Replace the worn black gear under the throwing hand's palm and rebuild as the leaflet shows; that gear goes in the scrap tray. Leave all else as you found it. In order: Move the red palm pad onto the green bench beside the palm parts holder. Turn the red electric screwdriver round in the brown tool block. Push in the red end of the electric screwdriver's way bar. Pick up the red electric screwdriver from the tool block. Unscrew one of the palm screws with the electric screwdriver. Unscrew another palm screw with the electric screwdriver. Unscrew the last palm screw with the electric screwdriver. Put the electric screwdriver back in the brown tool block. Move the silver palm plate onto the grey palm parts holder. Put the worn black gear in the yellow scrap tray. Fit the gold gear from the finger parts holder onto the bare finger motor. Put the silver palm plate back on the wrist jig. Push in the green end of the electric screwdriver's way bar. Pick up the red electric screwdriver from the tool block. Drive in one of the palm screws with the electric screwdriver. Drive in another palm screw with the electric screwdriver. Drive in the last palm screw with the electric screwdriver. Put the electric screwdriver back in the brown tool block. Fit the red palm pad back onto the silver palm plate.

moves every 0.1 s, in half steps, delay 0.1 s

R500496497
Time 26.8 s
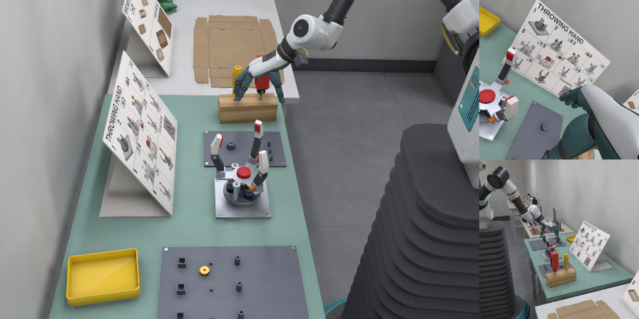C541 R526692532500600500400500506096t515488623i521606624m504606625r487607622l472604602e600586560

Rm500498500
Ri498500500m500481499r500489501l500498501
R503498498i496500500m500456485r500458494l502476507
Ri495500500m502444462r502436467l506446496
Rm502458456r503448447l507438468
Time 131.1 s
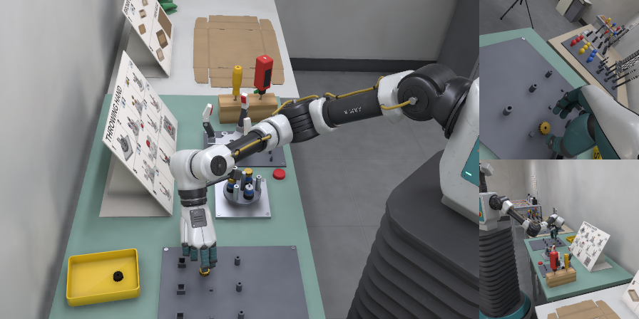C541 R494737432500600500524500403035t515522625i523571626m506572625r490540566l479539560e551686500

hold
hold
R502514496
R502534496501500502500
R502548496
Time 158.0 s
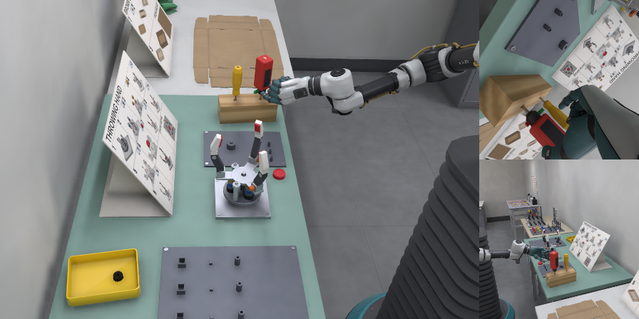C541 R541716584445519581426533442045t515505624i515588625m506543574r490540566l479538559e660683575

hold
hold
hold
R497498500
hold
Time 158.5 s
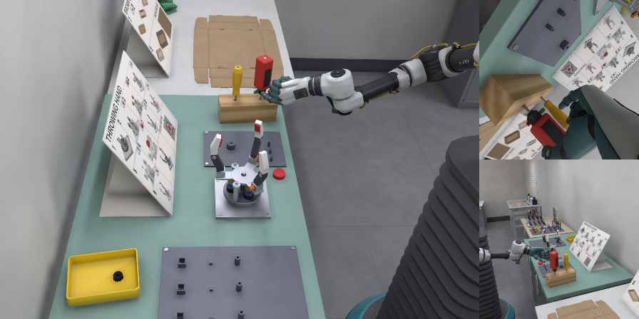C541 R541716584445519581426533442045t515505624i515588625m506543574r490540566l479538559e660683575

hold
hold
R488506511503502500500
R478516524
R469528535
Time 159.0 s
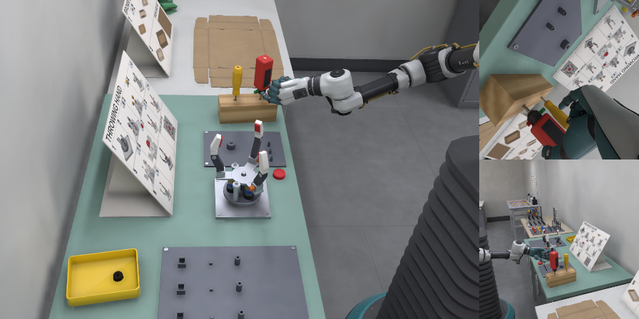C541 R539717586445518582425534443045t515505624i515588625m506543574r490540566l479538559e659687572

R467530539
R473524534
R482516523
R491506509
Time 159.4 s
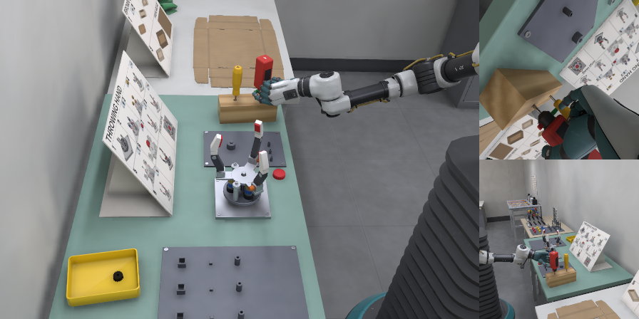C541 R533723593446518582425534443045t515505624i515588625m506543574r490540566l479538559e655692568

hold
hold
R502496499
hold
Rt500512500i500488500
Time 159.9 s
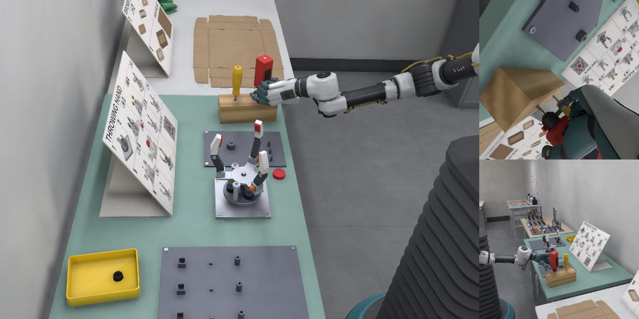C541 R533724594446518582425534443045t515505624i515588625m506543574r490540566l479538559e654692567

hold
Rt500511500i500494500
Rt500499500i500499500l500501500
Rt501507499i501491499m500500497r500501498l500501498
Rt501514498i502482498r500500497l501500497
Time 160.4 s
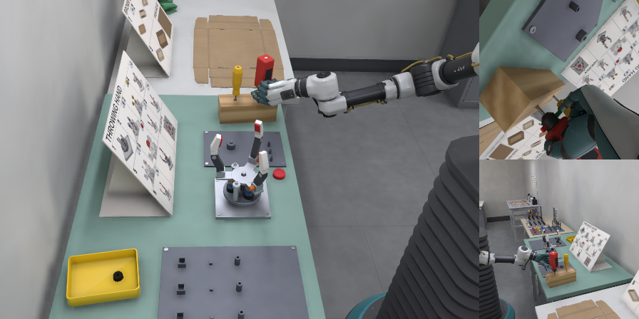C541 R533724594446518582425534443035t515513624i515583626m506543574r490540566l478539559e654692567

Rt501515498m500500497l501501497
Rt501521496i501480496m500500497r500500497
Rt501520496i501482496m500500497r500500497l501501498
Rt501518497m500500497l500500498
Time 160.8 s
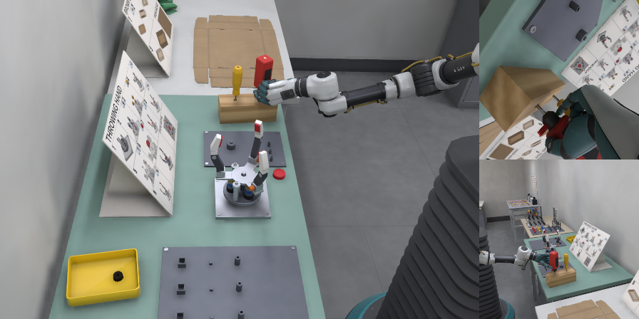C541 R533724594446518582425534443025t515518624i516574625m506543571r490540563l479540556e654692567

Rt501514498i502486498m500500497r500500497l500500498
Rt500509499i501491499
Rt500503500i500497500m500500501r500501500l501500500
Rt500499500i500501500r500500502l501500501
Rt500497500i500503500
R502494496t500496500i500505500l500500501
R509486486t500488500i500513500m500500503r500500502l500500502
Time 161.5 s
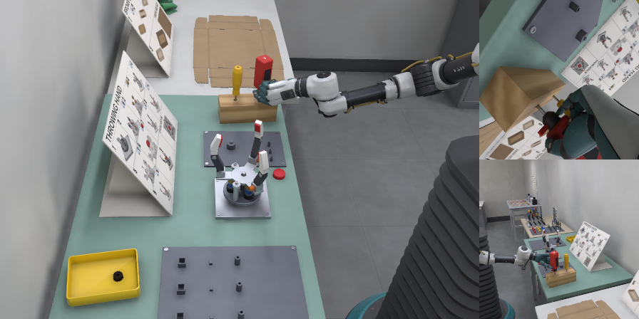C541 R533724594446518582425534443028t515517624i515576625m506543568r490540561l479540555e654692567

R520478473t500490500i500511500m500500504
R529468459t500493500i500507500m500500504r500500503
R534464455m500500503l500500502
R528468460r500500502
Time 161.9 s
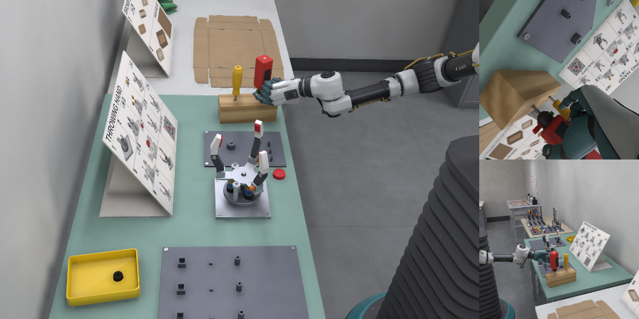C541 R536721590446518582425534443044t515506624i515587626m506543572r490540563l479540556e657690570

R520476470r500500502l500500502
R511486482
Rl500499501
hold
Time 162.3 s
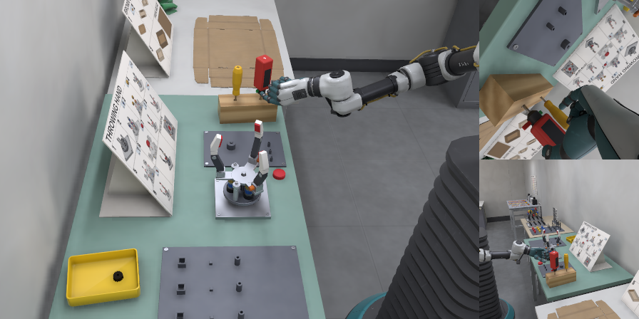C541 R540716584446518582425534443045t515506624i515588626m506543574r490540566l479540559e660686574

Rl500499501
hold
Ri501501500m500500501
Rt500496501i502505501m500501512r500499505l501500501
Rt500490500i504511500m499512532r499501524l501498514
Rt500485499i505512500m498540547r496526550l499510538
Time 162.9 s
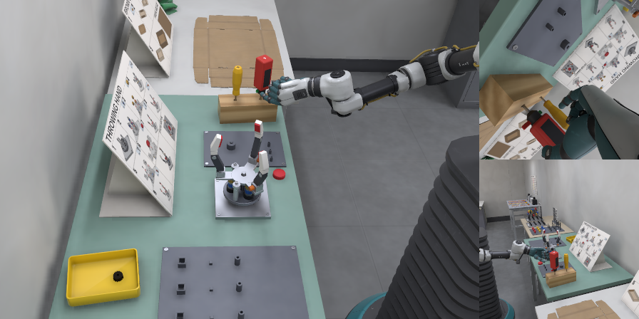C541 R540716584446518582425534443049t515504625i516591626m506543581r490539569l479539560e660686574

Rt500486498i504513498m498559538r496557550l493541547
Rm499544520r498559531l492562530
Ri501504499m500525502r500544506l494552507
Rm500511499r501517498l499527494
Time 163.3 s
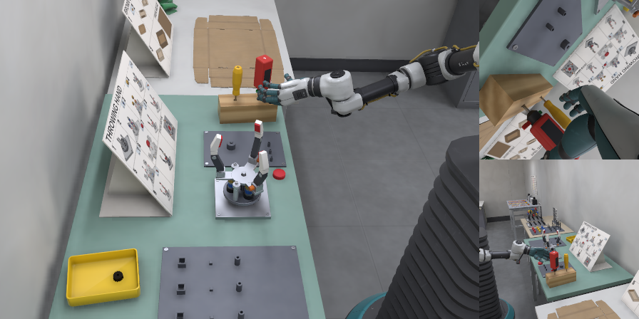C541 R540716584446518582425534443096t515488623i521605624m504598626r487593624l472585610e660686574

Rr501509498l500511495
R497490500494506502500t500511501i500489501m500488500r500490499l501493503
R491478501481516509500t500512501i500485501m500488500l500495503
R482464503469528515500t500515501i500486501m500488500r500489500l501492504
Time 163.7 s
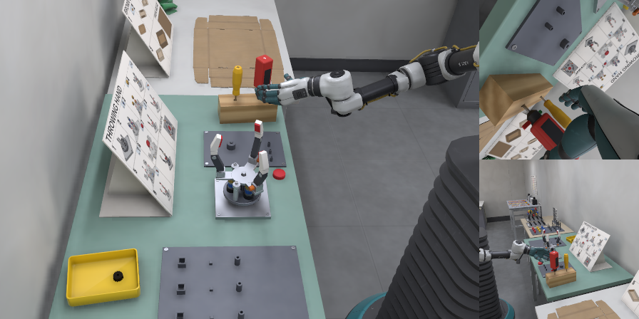C541 R540715584449520583422530445084t515496624i521596626m504594625r487596622l472595607e659686573

R478456504461536518500t500513500i500489500m500488500r500488500l500489502
R477450502457540519500t500502500i500499500m500499500r500493500l500494502
R478448501454542519500t500507500i500496500m500498500r500493500l500495501
R481448501454542521500i500496500m500496500r500496500l500498500
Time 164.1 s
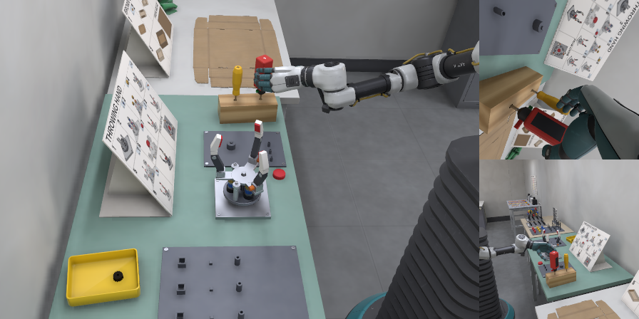C541 R536708585466539586408507461069t515505624i521588626m504589625r487586621l472587609e652689570

R482448503454542521500t500505500i500496500m500495500r500497500
R485448503455542520500t500503500i500496500m500495500
R485450503454542519500t500506500m500499500
R488456507455542516500t501514499i500494500m500497500
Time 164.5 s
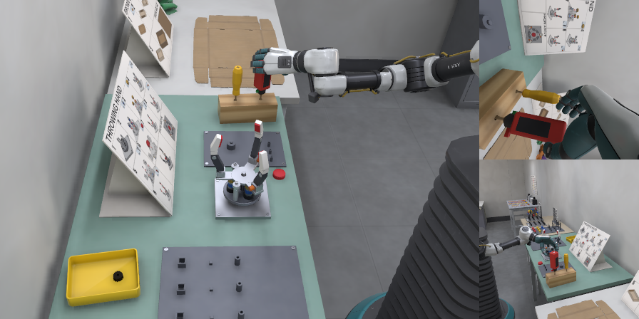C541 R534700586481558579402488485058t515510624i521583626m504584625r487583622l472585609e645690567

R489458508455542516500t500504500i500498500m500498500
R491462511455542516500t500496500i500501500m500499500
R492466513455544516500
R493470518455544513500
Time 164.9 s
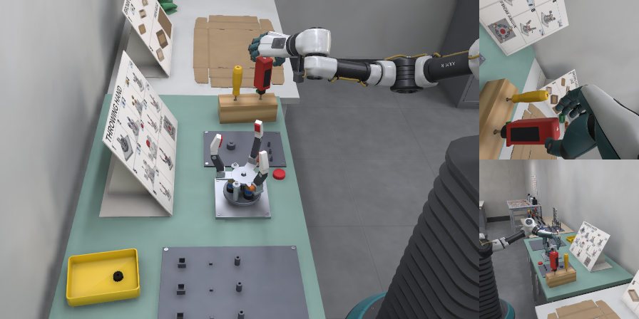C541 R532694588493579561404478517052t515515624i521581626m504582625r487583621l472585609e635688563

R493474518455544513500
R496480518457544512500
R497484520455544510500
R498486521455544510500
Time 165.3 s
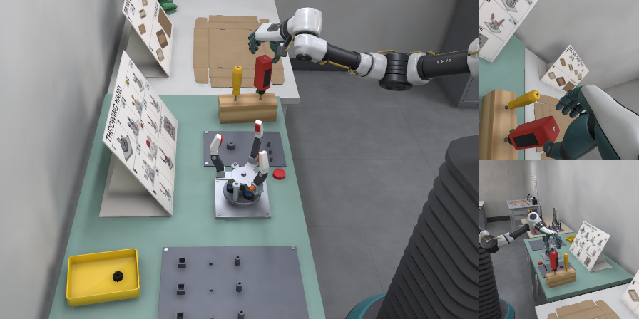C541 R531691590501593536416481550055t515512624i521582626m504582625r487583621l472585609e626684561

R498488521455546510500
R500492517460542509500
R499494513468534506500
R501494509479522505500
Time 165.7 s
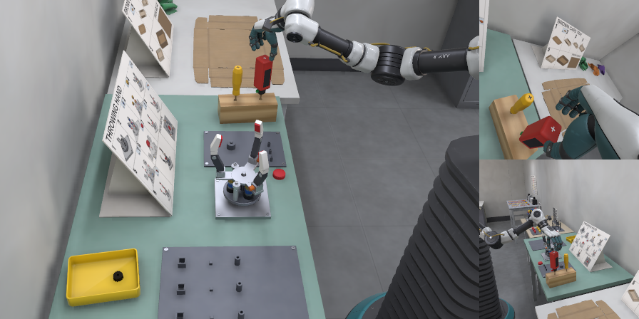C541 R530690593501600508434495575055t515512624i521582626m504582625r487583621l472585609e619678560

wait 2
R503496498500500500500
hold
R503500498
R504524499
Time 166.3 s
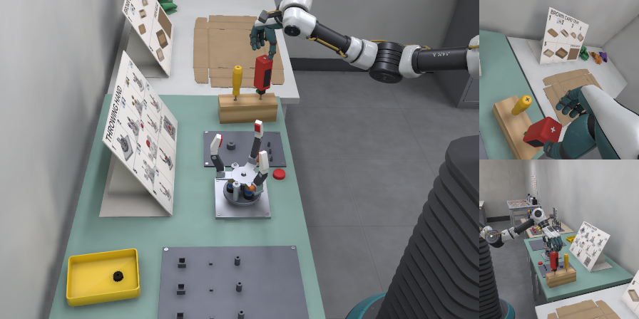C541 R530690594500600501440499580055t515512624i521582626m504582625r487583621l472585609e618676560

R506552498
R506582498
R504592499
R504580499
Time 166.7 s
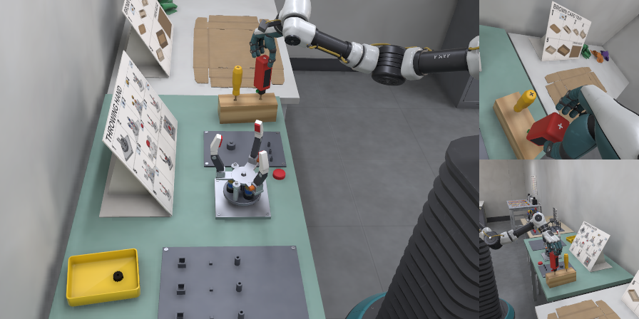C541 R531701594500600501440499580055t515512624i521582626m504582625r487583621l472585609e622681560

R503556498
R502526496
hold
R502498499
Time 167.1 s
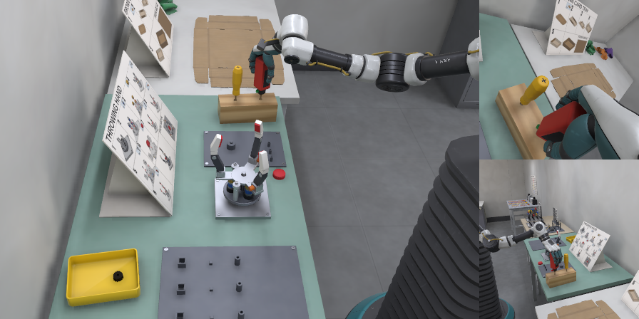C541 R531712594500600501440499580055t515512624i521582626m504582625r487583621l472585609e623684559

hold
hold
Rt500505500i500495500m500495500r500495500l500495500
hold
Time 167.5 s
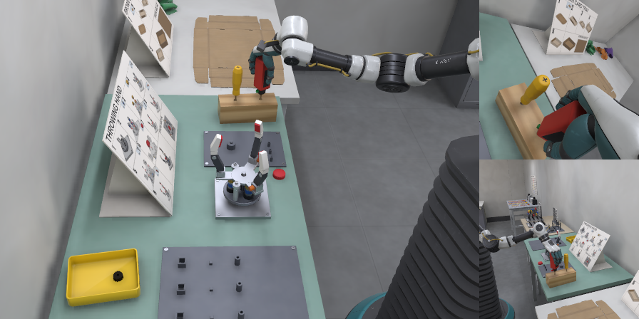C541 R531712594500600501440499580055t515512624i521582626m504582625r487583621l472585609e623684559

Rt500505500i500495500m500495500r500495500l500495500
Rt500504500i500495500m500495500r500495500l500495500
Rt500504500i500494500m500495500r500495500l500495500
Rt500504500i500494500m500495500r500495500l500495500
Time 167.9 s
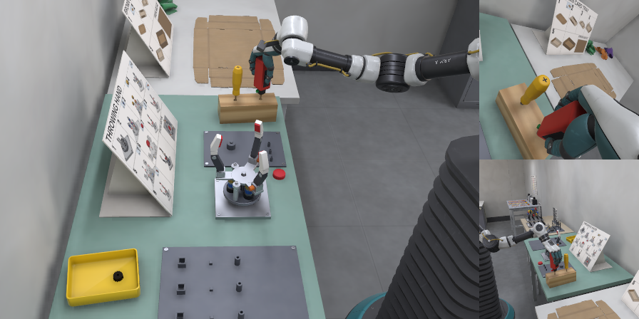C541 R531712594500600501440499580043t515517624i521576626m504575625r487576622l472577609e623684559

Rt500504500i500494500m500500499r500495500l500495500
Rt500507499i500496499m500498499r500494500l500495500
Rt502524494i500488497m500494498
Rt504538487i500481494m500489497r500495499
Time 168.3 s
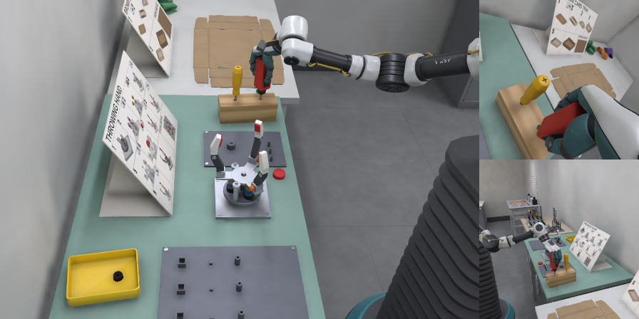C541 R531712594500600501440499580039t515519624i521572626m504573625r487571622l472571609e623684559

Rt504541484i499478493m500489497r501494498
Rt503541484i499476493m500488497r501493498l500497500
Rm500487497
Rr501494499
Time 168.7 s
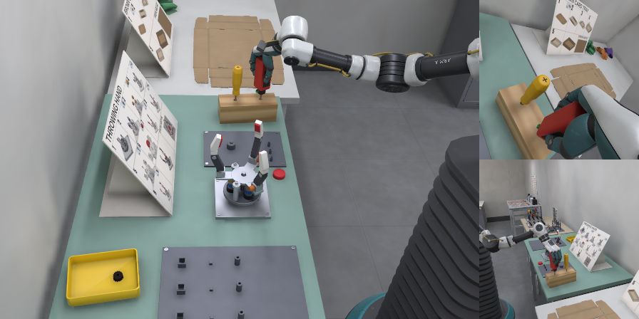C541 R531712594500600501440499580036t517521624i520572625m504572625r487571622l472569609e623684559

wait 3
R503494498
hold
hold
R504468499
R505438496t501540484
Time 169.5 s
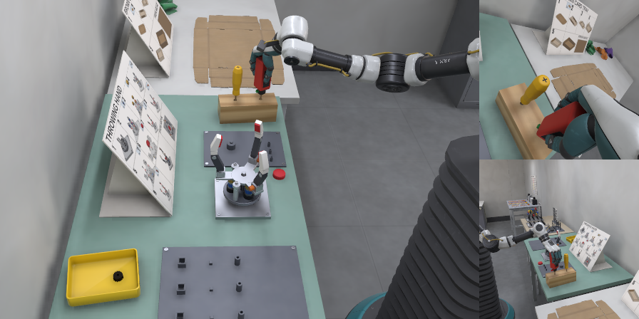C541 R531711594500600501440500580036t517521624i520572626m503572625r488571622l472568609e624684559

R501402494
R497388482
R483404453500494500500
R468432419498490501500
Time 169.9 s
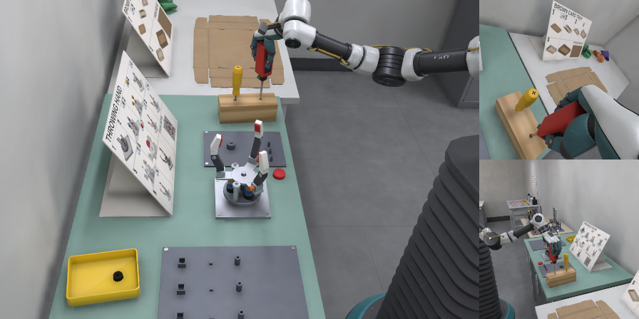C541 R530696592500600501440499580036t516521624i520572626m503572625r488571622l472568609e621680560

R456466396499486498500
R451478389500486500500
R452484387499486498500
R453484388498486501500t500540484m501487496r500493498
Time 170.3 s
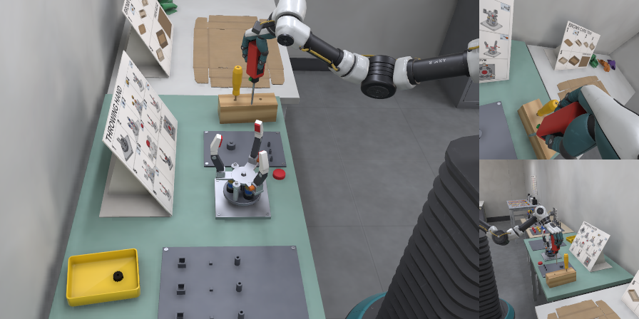C541 R522690574500600500433500575035t516521624i520572626m503572625r488571622l472568609e610680546

R455482391497486500500
R454484390500486500500
R454484390500486500500
R455484387500486500500
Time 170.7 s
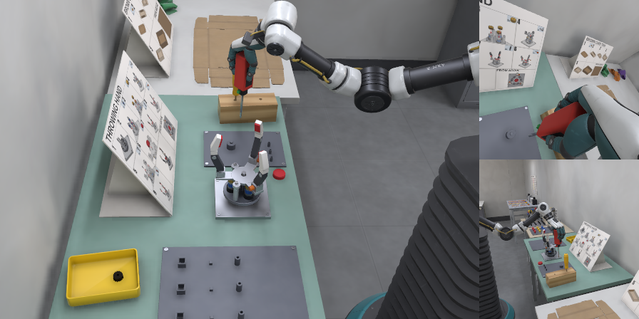C541 R512687550500600499426501567036t515521624i520572626m504572625r487571622l472568609e599679524

R453484388498486501500
R455484387497486500500
R462484387499486498500
R473484386500484500500
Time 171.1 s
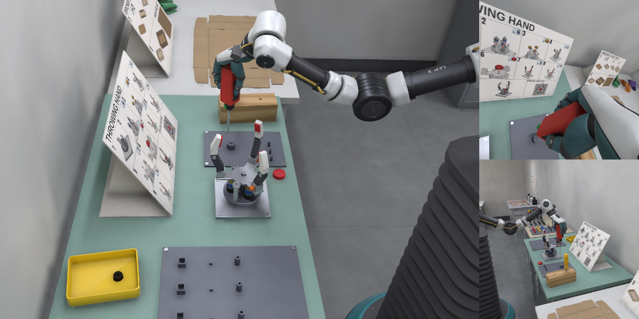C541 R503685529501600498420502560036t515521624i520572626m504572625r487571622l472568609e593673509

R501488386500484500500
R532490388498484501500
R554492391498484501500
R560494392500484500500
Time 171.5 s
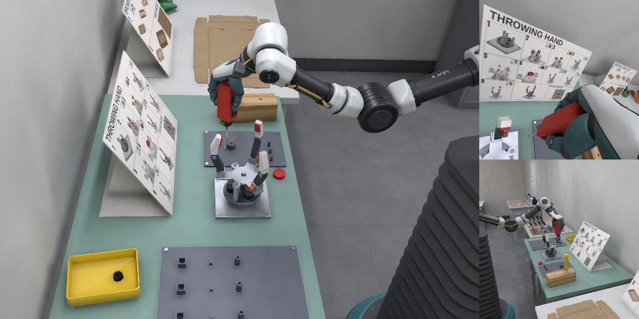C541 R504684511501600498415502553036t515521624i520572626m504572625r487571622l472568609e594673500

R548496393500486500500
R532498395500490500500
R511500413
R496500436
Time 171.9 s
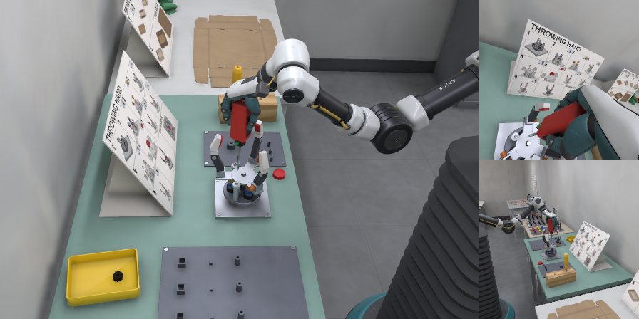C541 R512685491501600499411501546036t515521624i520572626m504572625r487571622l472568609e600679487

R492498466
hold
Rt500540484m501487495
hold
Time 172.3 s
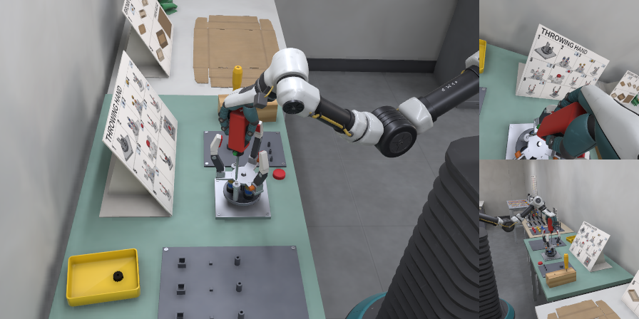C541 R511685485501600498411502545036t515521624i520572626m504572625r487571622l472568609e601677482

hold
R505496496502498499500
R504500495504498499500
R504504495
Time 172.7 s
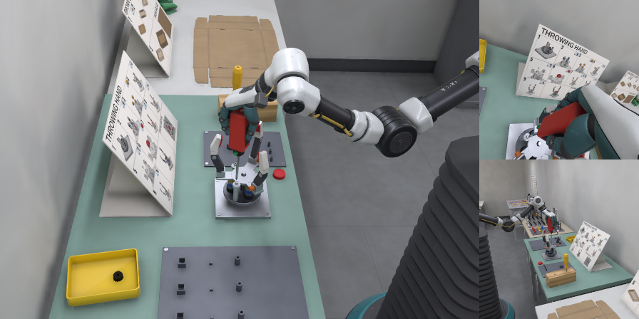C541 R511686485501600499411502545036t514521624i520572626m504572625r487571622l472568609e601678482

R505508496504500499500
R504510499
R504514499
R503520498
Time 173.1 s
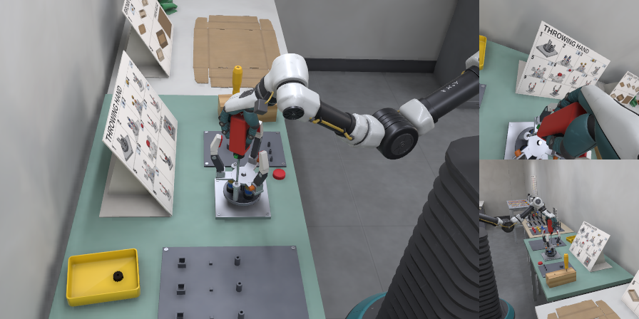C541 R511688485502600501411501545036t514521624i520572626m504572625r487571622l472568609e602678481

R503530498
R503532498
Rt505541484m500488497r501494499
hold
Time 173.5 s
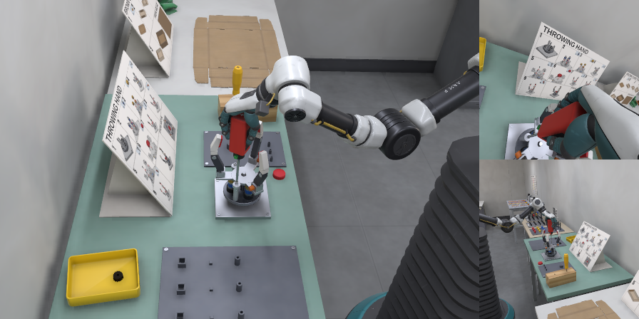C541 R511688484500600501411499545035t514521624i520571625m504572625r487571622l472568609e602679481

hold
R503530500
hold
hold
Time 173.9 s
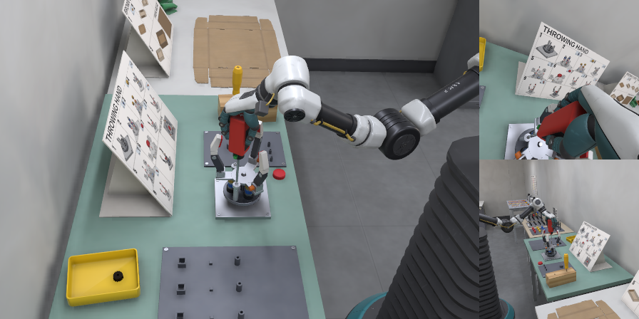C541 R511688484500600501411500545035t516521624i520572626m504572625r487571622l472568609e602679481

hold
hold
hold
hold
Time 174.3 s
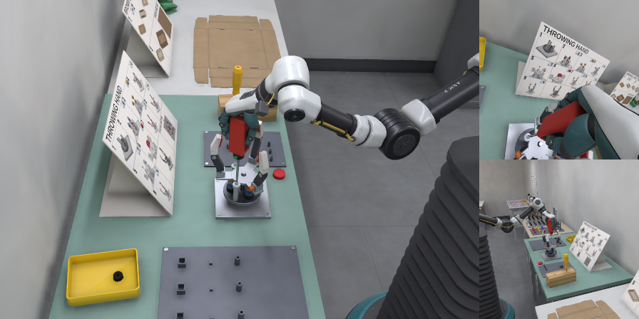C541 R511689485500600501411500545035t516521624i520572626m504572625r487571622l472568609e602679481

hold
hold
hold
hold
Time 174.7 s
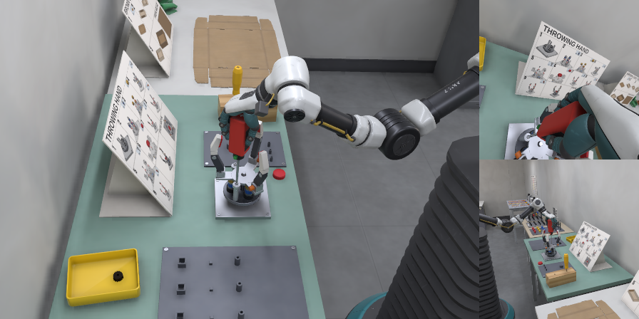C541 R511689485500600501411500545035t516521624i520572626m504572625r487571622l472568609e602679481

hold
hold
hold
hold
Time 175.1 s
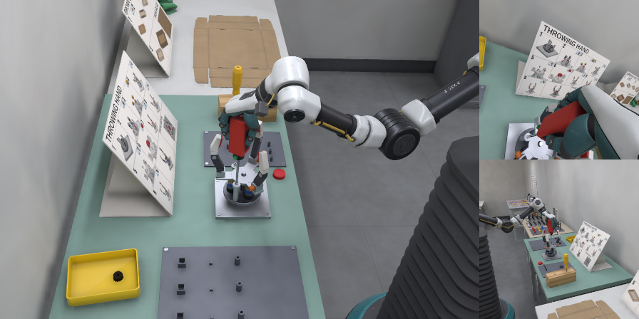C541 R511689485500600501411500545035t516521624i520572626m504572625r487571622l472568609e602679481

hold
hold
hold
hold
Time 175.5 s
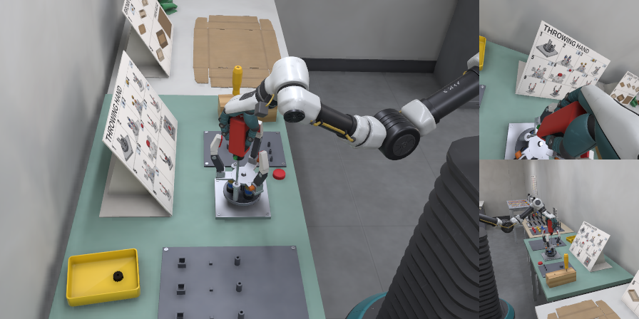C541 R511689485500600501411500545035t516521624i520572626m504572625r487571622l472568609e602679481

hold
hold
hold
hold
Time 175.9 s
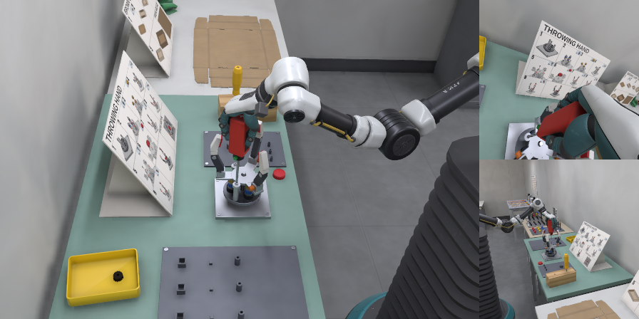C541 R511689485500600501411500545035t516521624i520572626m504572625r487571622l472568609e602679481

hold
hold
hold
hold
